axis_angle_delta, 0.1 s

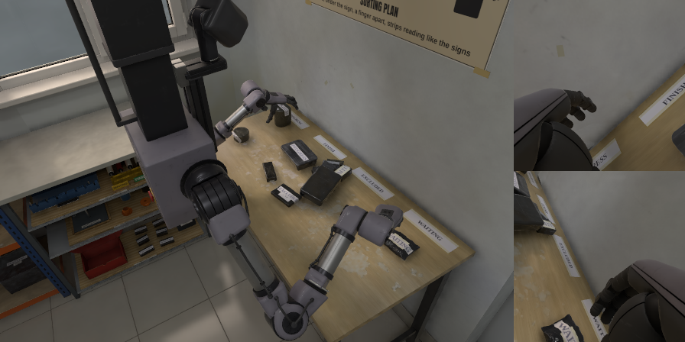R 518 -330 156, 31 2 -95, 75 61 25, 29, tips 15 25 125, 22 69 125, 5 69 125, -11 40 66, -27 37 60. L 591 415 158, 21 9 -97, -98 6 -20, 96, tips 15 27 115, 28 -120 115, 5 -121 116, -17 -120 113, -42 -114 95. Base. Camera -110 -826 1075, 30 69 -66, 88 -47 -9

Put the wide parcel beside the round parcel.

right position: 0.0 0.0 0.0; rotation: 0.89 -0.37 0.28 0.1; gripper: 2.9; thumb: 0.0 0.0 0.0; index: 0.0 -0.1 0.1; middle: 0.0 0.0 0.0; ring: 0.0 0.0 0.1; little: 0.0 0.1 0.0
left position: -0.5 -5.9 -1.5; rotation: -0.46 0.86 -0.23 4.1; thumb: 0.0 -0.5 0.3; index: 0.0 0.3 0.0; middle: 0.0 0.2 0.1; ring: 0.0 0.0 0.0; little: 0.0 -0.1 -0.1
